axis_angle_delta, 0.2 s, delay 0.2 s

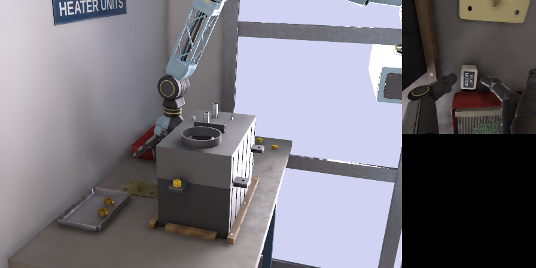R 782 -48 33, 4 0 -100, 100 1 4, 52, tips 0 -39 176, 30 125 157, 0 36 178, -30 125 157. Base. Camera 276 1221 651, 28 -89 -35, -95 -30 2

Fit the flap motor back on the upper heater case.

position: 0.0 0.1 -0.3; rotation: 0.11 -0.99 0.07 0.1; gripper: 5.2; thumb: 0.0 0.0 0.0; index: 0.0 0.0 0.0; middle: 0.0 0.0 0.0; ring: 0.0 0.0 0.0
base: 0.0 0.0 0.0
